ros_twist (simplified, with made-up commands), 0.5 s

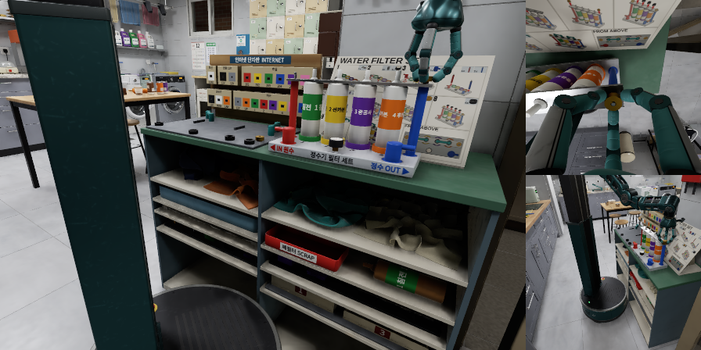R 558 -132 976, 0 -1 -100, -5 -100 1, 26, tips 0 -21 152, 19 11 152, -19 11 152. Base. Camera -57 -603 983, 39 85 -35, 91 -41 2

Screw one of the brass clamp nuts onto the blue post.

twist: {linear: {x: 0.001, y: 0.001, z: 0.000}, angular: {x: -0.01, y: 0.01, z: -1.03}}
gripper: {position: 0.006}
thumb: {thumb_x: 0.000, thumb_y: 0.032, thumb_z: -0.017}
index: {index_x: -0.040, index_y: -0.024, index_z: -0.025}
middle: {middle_x: 0.040, middle_y: -0.023, middle_z: -0.026}
cmd_vel: {linear: {x: 0.000, y: 0.000}, angular: {z: 0.000}}
